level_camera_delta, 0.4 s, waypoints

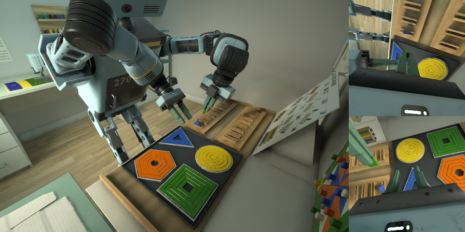R 41 335 535, 58 65 -49, -64 -1 -77, 36. L 127 302 567, -26 94 22, 72 34 -61, 5. Base. Camera 1253, 0 51 86, 100 1 0

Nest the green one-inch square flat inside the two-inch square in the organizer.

R544476555475500470500 L499500498500500500495 B500500500
